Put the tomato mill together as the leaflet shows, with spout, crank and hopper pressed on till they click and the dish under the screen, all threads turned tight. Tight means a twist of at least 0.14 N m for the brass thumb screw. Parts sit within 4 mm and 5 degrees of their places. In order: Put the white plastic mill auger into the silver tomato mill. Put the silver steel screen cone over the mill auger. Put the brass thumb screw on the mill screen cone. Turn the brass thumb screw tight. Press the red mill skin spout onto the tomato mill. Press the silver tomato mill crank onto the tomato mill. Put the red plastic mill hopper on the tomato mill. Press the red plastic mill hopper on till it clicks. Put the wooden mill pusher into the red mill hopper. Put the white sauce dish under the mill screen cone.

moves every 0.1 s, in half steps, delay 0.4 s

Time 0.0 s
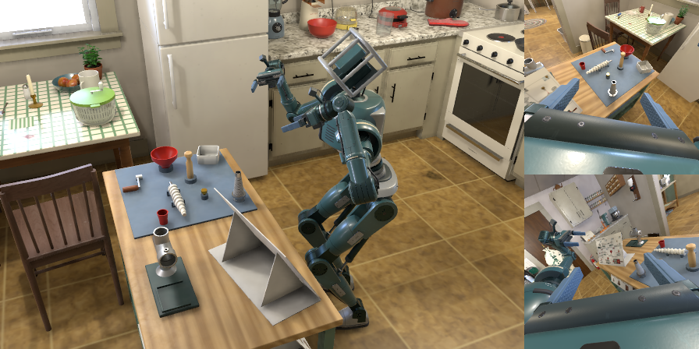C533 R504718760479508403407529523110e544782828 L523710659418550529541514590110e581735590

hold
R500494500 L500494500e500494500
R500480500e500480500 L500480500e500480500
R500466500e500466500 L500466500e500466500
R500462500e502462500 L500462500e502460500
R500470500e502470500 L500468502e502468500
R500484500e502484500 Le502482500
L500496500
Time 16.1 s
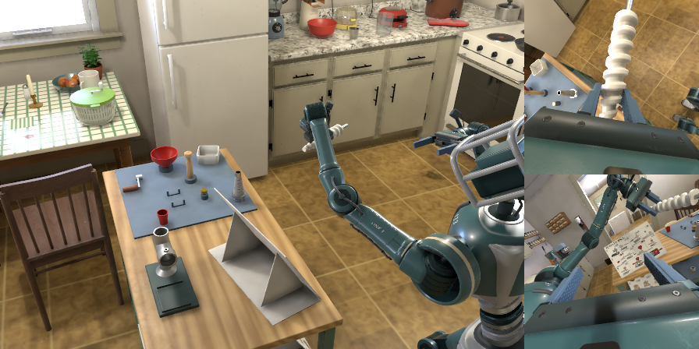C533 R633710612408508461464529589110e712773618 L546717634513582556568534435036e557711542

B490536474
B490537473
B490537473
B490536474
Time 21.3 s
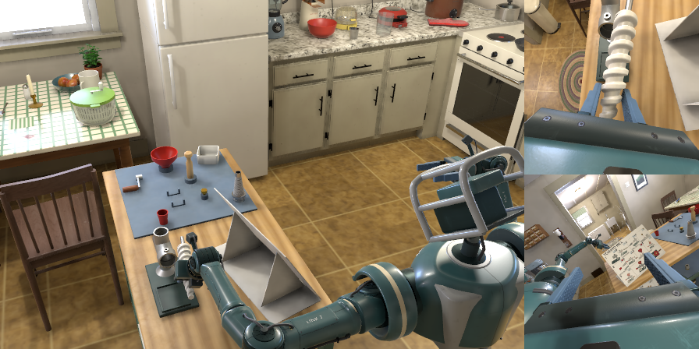C533 R623709575401508487489529595110e701773561 L442768518466581548594525525036e497721426

L483506536500498500500
L482498549
L482496547
L485496536
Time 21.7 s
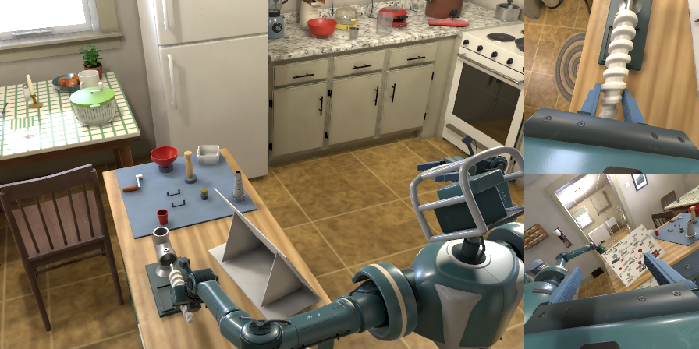C533 R623709575401508487490529595110e701773561 L438785514465585540591521535036e496723429

L491498524
L496498511
hold
hold
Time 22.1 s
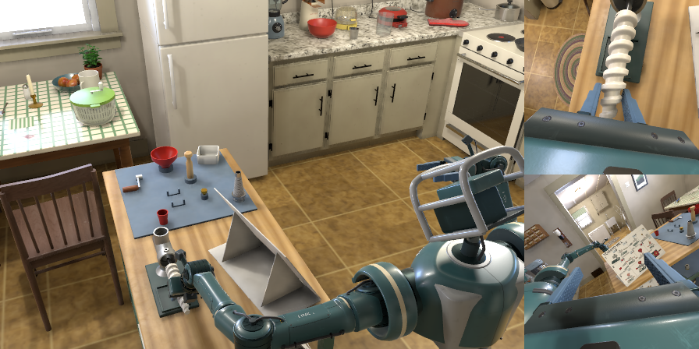C533 R623710576401508487490529595110e701773561 L435785522465585540591521535036e493727436

hold
hold
hold
hold
L491502514510500506500
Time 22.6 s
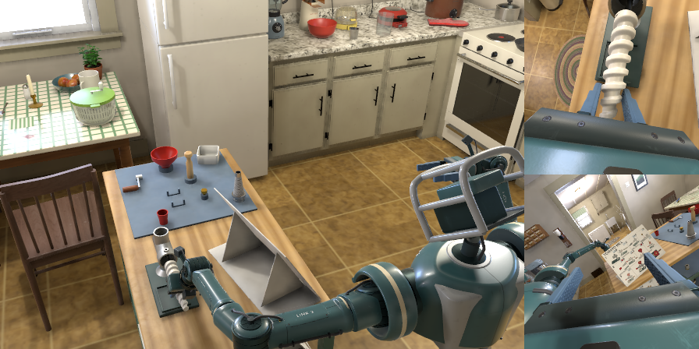C533 R623710576401508487490529595110e701773561 L434785525465585540591521535036e492729439

L481506527519500510500
L483510532518502508500
L486506532513500505500
L492502528509500502500
L492498520
L493498514
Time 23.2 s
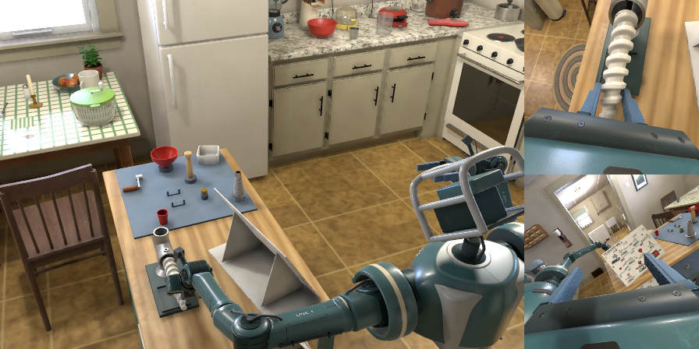C533 R623710576401508487490529595110e701773561 L432786528461580547590522537036e492730440

L496500511
L499502506500500502500
L499504504
L498504502500500500500
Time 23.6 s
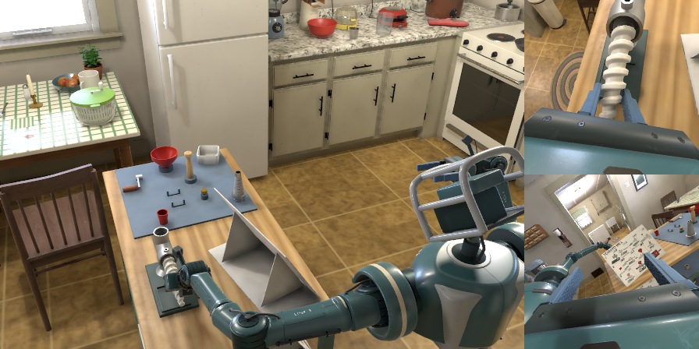C533 R623710576401508487490529595110e701773561 L429787534461577551590521538036e491732444

L498500502
L500496502498500498500
L499494504496500499500
L499494504496500499500
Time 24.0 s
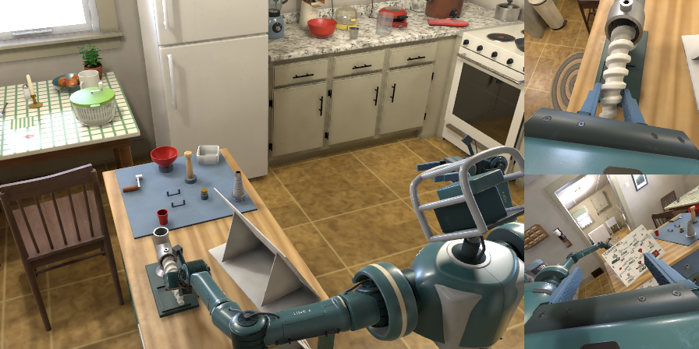C533 R623710575401508487490529595110e701773561 L429788535460576551590522538036e490733445

L499492504496500499500
L497492507493500497500
L498492509
L499496506498500500500
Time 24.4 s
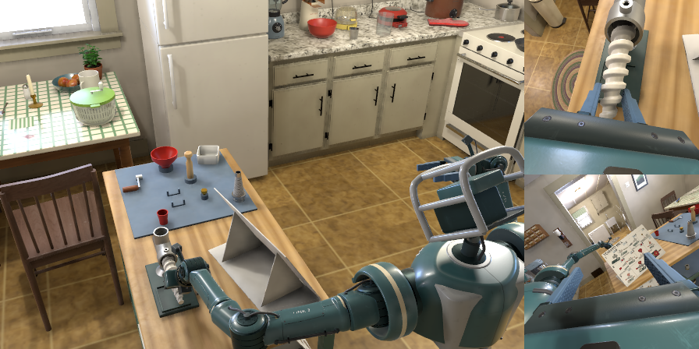C533 R623710575401508487490529595110e701773561 L429787536461578549590522537036e490734446

hold
L500498500
hold
hold
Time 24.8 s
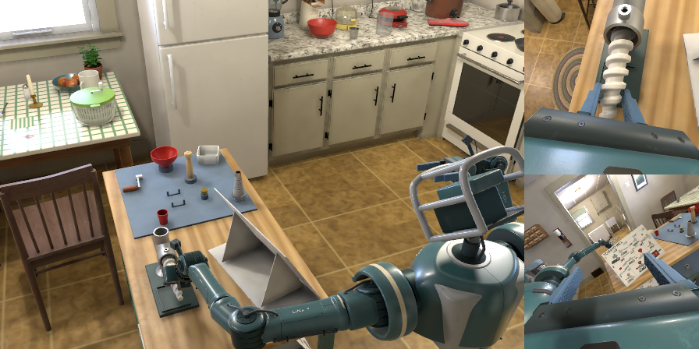C533 R623710576401508487490529595110e701773561 L428786537462580546591522536036e490735449

L499494504498500498500
L496492509495500497500
L494492518496500499500
L491492524496500501500
L488494529
L487494534500500500500
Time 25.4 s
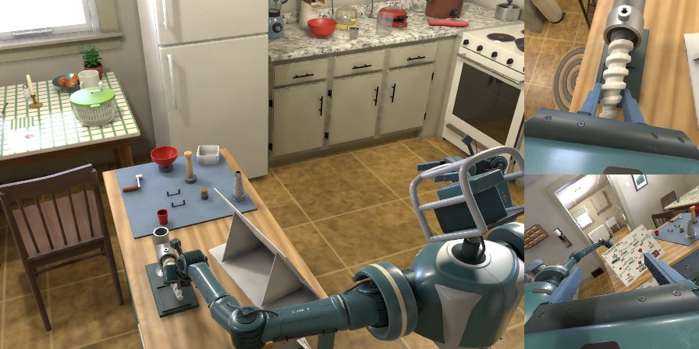C533 R623710575401508487490529595110e701773561 L428785538463582544591522536036e489736452

L485496536
L486496538500500500500
L485498536
L487496534
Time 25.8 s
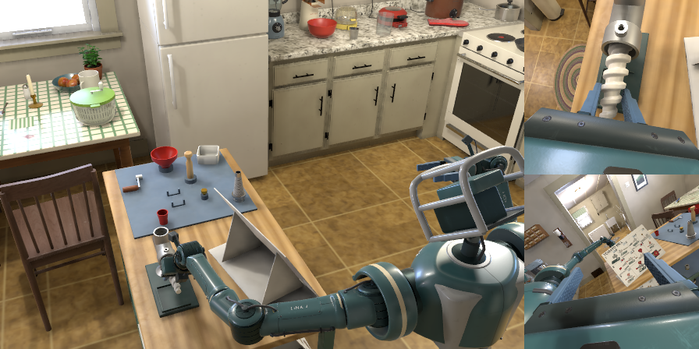C533 R623710576401508487490529595110e701773561 L426784543463583542591522535036e489737458

L491498526
L494498520
L496498509
hold
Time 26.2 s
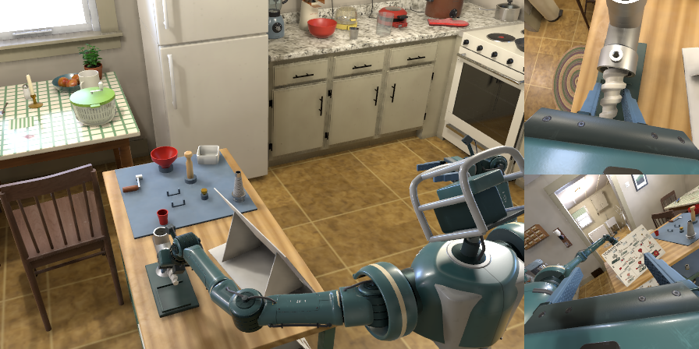C533 R623710576401508487490529595110e701773561 L423784551464584542591522535036e489739469

hold
L499500504500500502519
hold
hold
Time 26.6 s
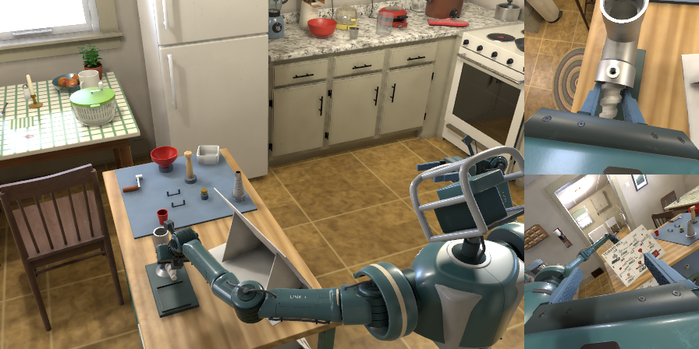C533 R623710575401508487490529595110e701773561 L422784554464584541591522535036e490740475

L499502504502500500500
hold
hold
L491496498
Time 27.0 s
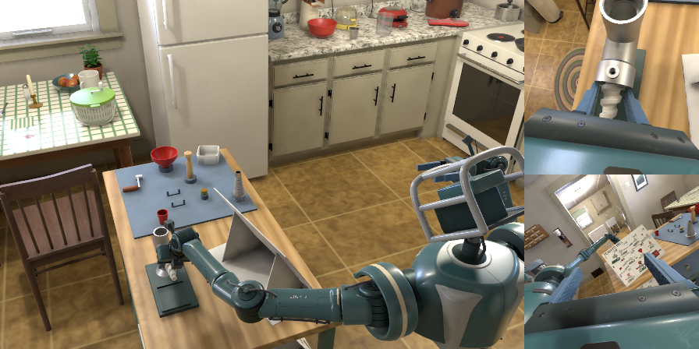C533 R623709575401508487489528595110e701773561 L422784555464584541591522535049e490739475

L499476488
L511452477
L521436475
L518424480
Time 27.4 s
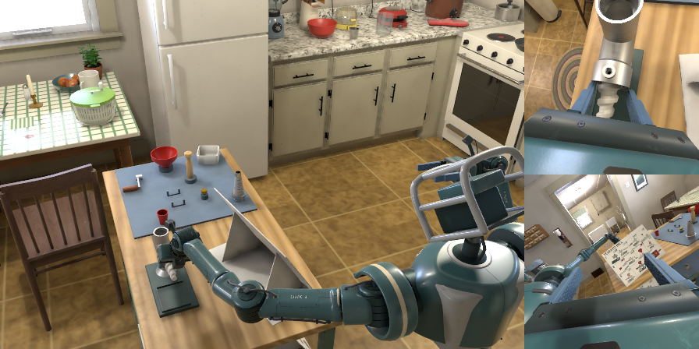C533 R623709575401508487489529595110e701773561 L423784555465584541591521535054e490740475

L510414488
L501404496
L500398500
L500398500
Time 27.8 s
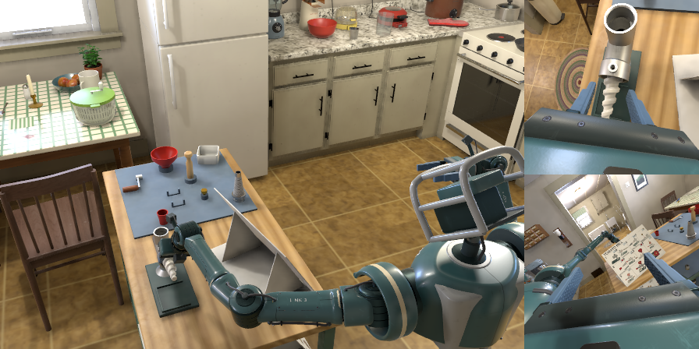C533 R623709575401508487489528595110e701773561 L425772551464583542591522535055e489737468

L500398500
L500398500
L500396500498498502500
L500398500
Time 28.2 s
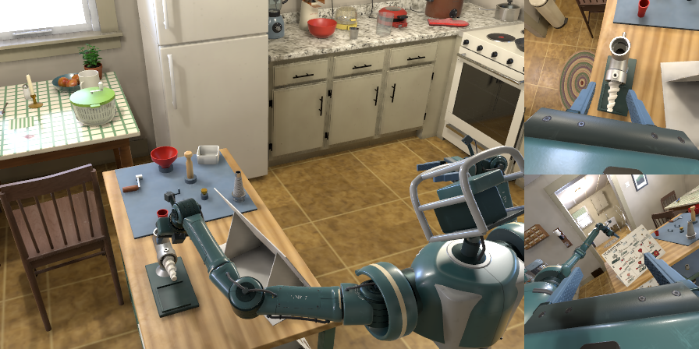C533 R623710576401508487489529595110e701773561 L426751550464583542591522535055e489731470

L500400498
L498402498
L500424500
L500448500
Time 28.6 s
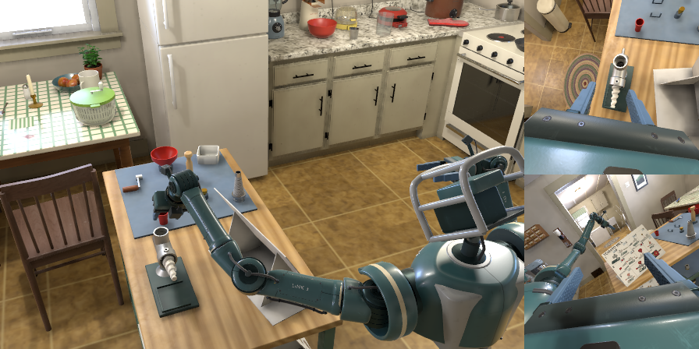C533 R623710575401508487490529595110e701773561 L426729550464583541591522535055e490721478

L498476498
hold
hold
hold
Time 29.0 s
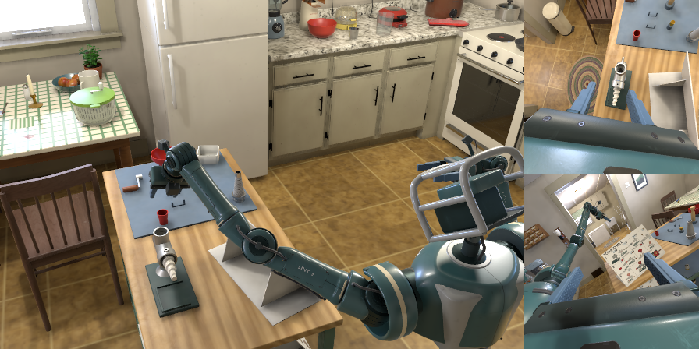C533 R623710576401508487490529595110e701773561 L426710550464584541591522535055e496705488

hold
B501497501
B503493501
B505488502
B506483503
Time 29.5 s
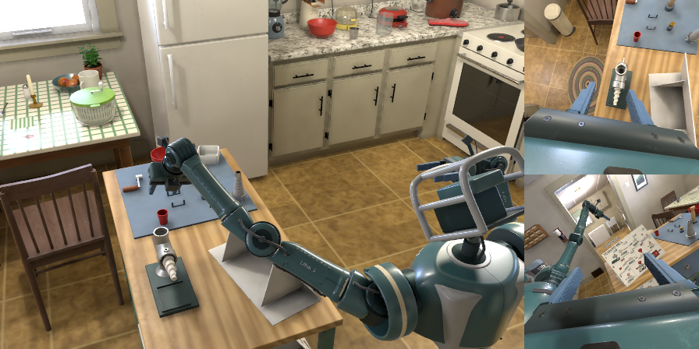C533 R623710575401508487489529595110e701773561 L426708550464584541591522535055e499701490

B508479504
B510475505
B511472506
B512469506
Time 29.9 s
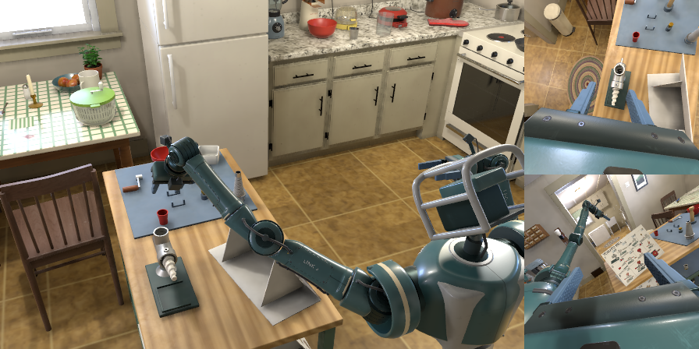C533 R625710578401508486489529595110e703773563 L429709551464584541591522536055e501701492

B513466506
B514465507
B514464507
B514464507
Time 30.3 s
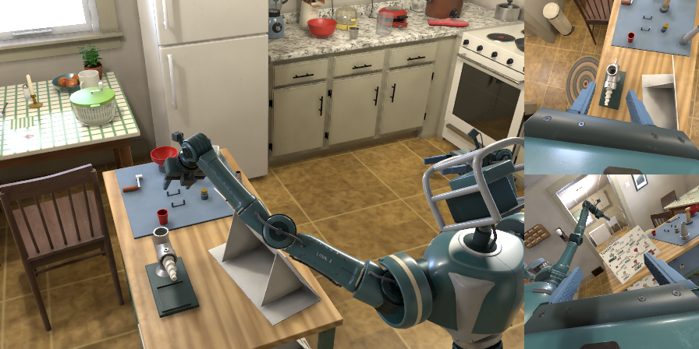C533 R632710587401508485488529595110e710773572 L436709557463584540590522537055e509701497

B514463507
B514465507
B513467506
B512469506
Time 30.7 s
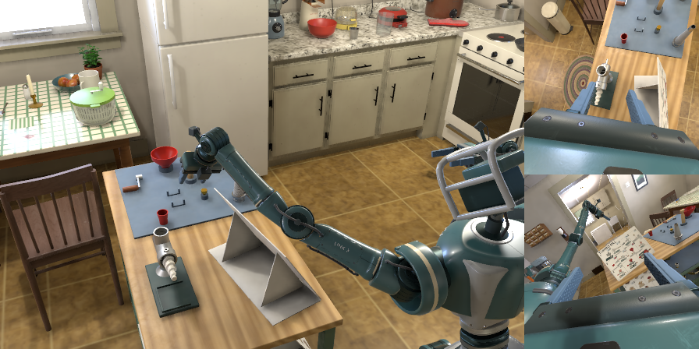C533 R642710598402508483486529595110e720773585 L447709564462584540589522539055e520701506

B511471506
B510474505
B508479504
B507483503
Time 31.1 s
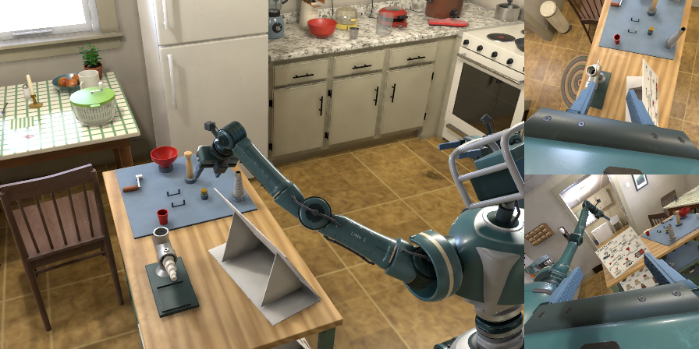C533 R652710610402508481484529594110e730773598 L457709572461584539589522541055e532701516

B505488502
B503492502
B502497501
B507501501
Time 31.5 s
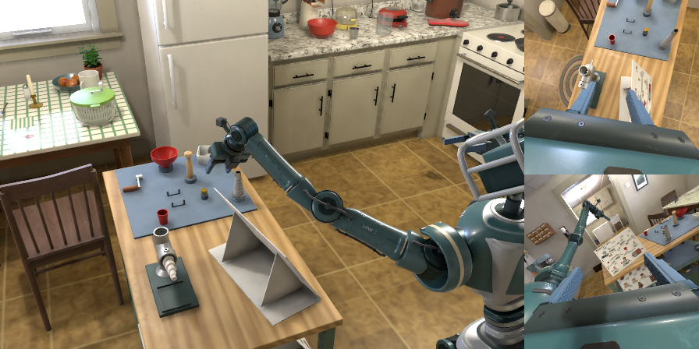C533 R658710618402508479482529594110e737773608 L464708577461584538588522542055e540701522

B518504503
B532505506
B544507508
B553509510
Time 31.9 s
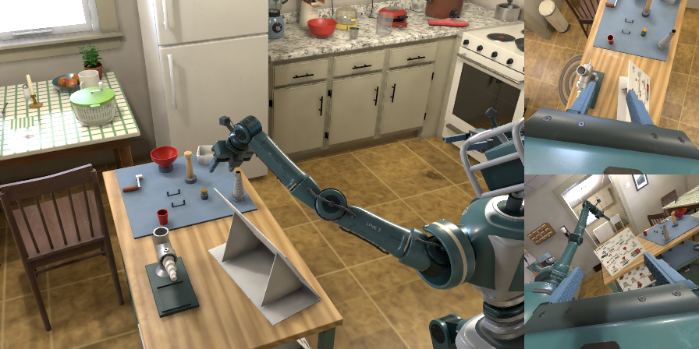C533 R660709620403508479482528594110e738773612 L466708579460583538588522543055e542701525

B558510511
B560510511
B559510511
B556510511
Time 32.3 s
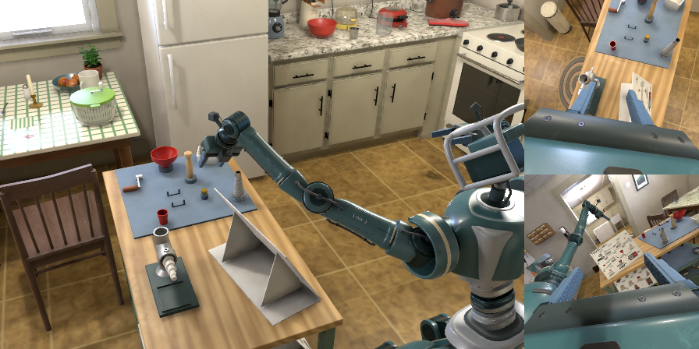C533 R649709632403508477480528594110e730773623 L456708587460583537587522544055e535702533

B549509510
B540507507
B527504505
B514502503
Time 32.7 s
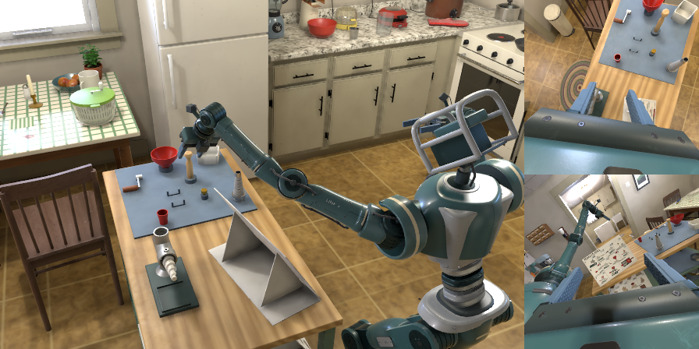C533 R629710653404508474477529593110e711773646 L438708602458584536585522547055e519701550

hold
hold
hold
hold
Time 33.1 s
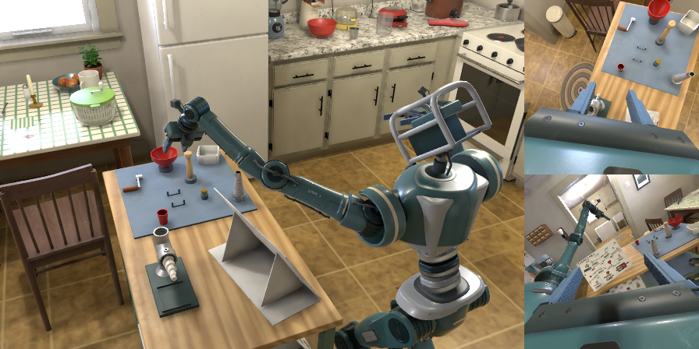C533 R616710666404508471475529592110e697773662 L426709610458584535584522549055e508701561

hold
hold
hold
L506524546501490504496
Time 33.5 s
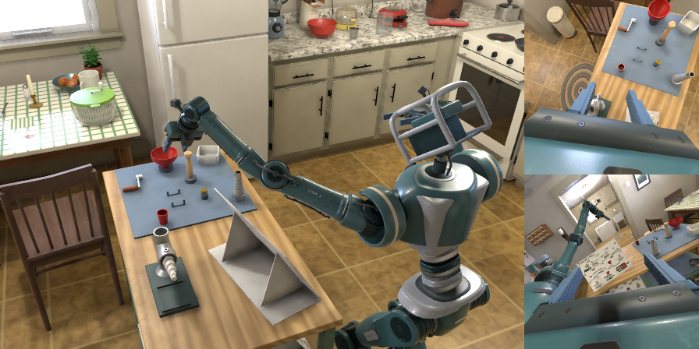C533 R617709665404508472475529592110e696773663 L427708609458584535584522549055e507701562

L512548592502478508500
L516560609504476507500
L519560606506478507500
L523562597505482505500
L529568596507484505500
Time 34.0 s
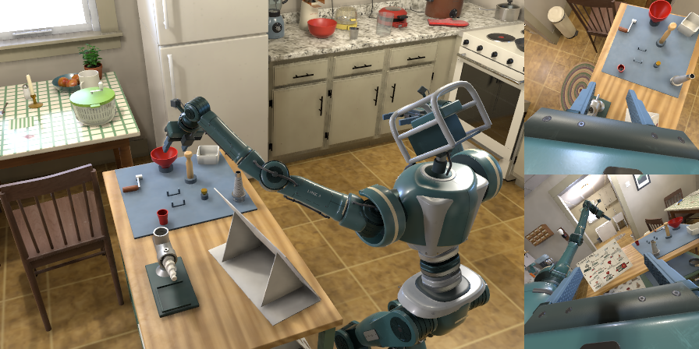C533 R617709665404508472475528592110e696773663 L427710613456583534582523552054e506704562

L537572594509488504500
L542574587511490502500
L546576580511492502500
L554580578512494499500
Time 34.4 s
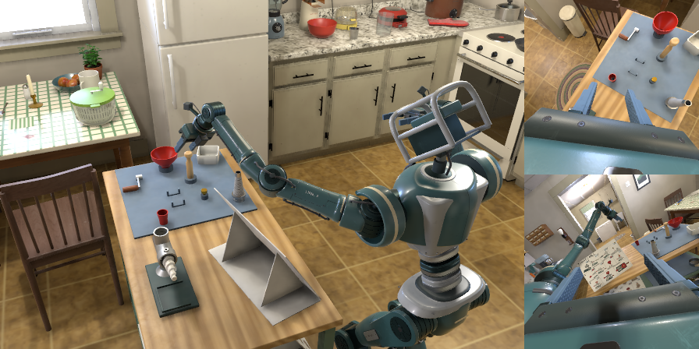C533 R617710665404508472475529592110e696773663 L431724636446580528571525565051e507713572

L562578570511496495500
L574576566511496494500
L586566555513496493500
L600556546514498491500
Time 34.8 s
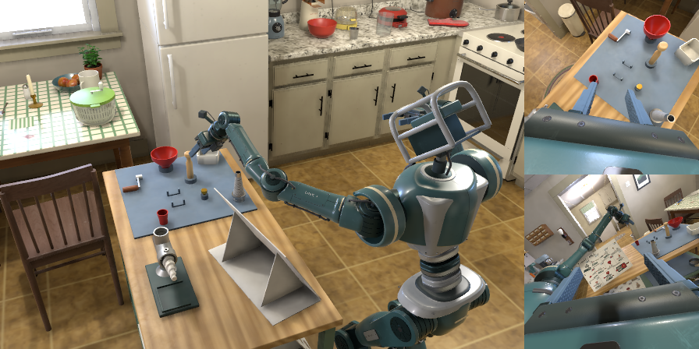C533 R617710665404508472475529592110e696773663 L440740655442576528564522573051e509722579

L610544535514498489500
L610536527512498489500
L588526520508500490500
L558516512505500493500
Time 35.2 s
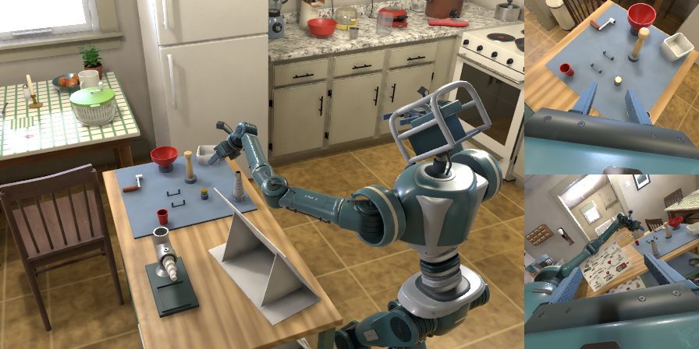C533 R617710666404508472475529592110e696773663 L459758671444576534562512577051e510734582

L528506504
hold
L498500500
hold
